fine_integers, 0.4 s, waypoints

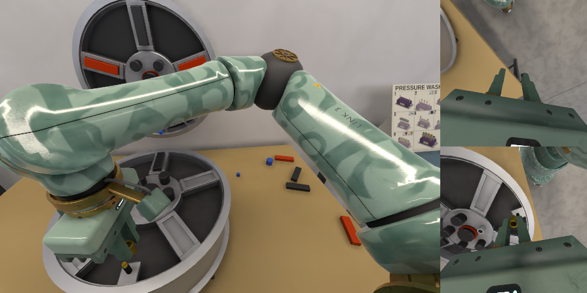R 384 11 240, 0 0 -100, -84 55 0, 16. L 385 423 269, -1 0 -100, -28 96 0, 35. Base. Head -32 34. Camera 187 -46 528, 71 -44 -56, -52 -85 0
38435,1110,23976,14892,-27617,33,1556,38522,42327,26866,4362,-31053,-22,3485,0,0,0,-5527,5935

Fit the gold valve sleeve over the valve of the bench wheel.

38726,3171,22118,14929,-27678,-36,0,38498,42283,26864,4362,-31048,-9,3485,-2,-5,-2,-5519,5935
